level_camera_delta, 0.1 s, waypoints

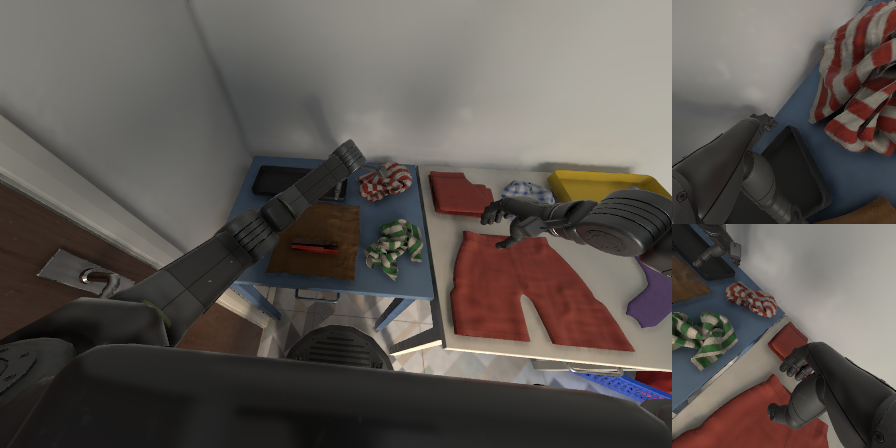R 369 454 272, 0 100 0, -9 0 100, 50, tips 15 14 124, 21 79 125, 4 79 125, -13 79 122, -27 82 110. L 6 571 549, -26 97 3, -12 0 -99, 96, tips 15 31 112, 21 -124 113, 4 -124 114, -13 -125 109, -29 -120 89. Base. Head 5 55. Camera 1377, 0 84 55, 100 1 0

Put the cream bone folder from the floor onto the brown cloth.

R500500500500500500500t500500500i500500500m500500500r500500500l500500500 L501519500500500500499t500500499i500500500m500500500r500499500l500499499 B501500500 E500499
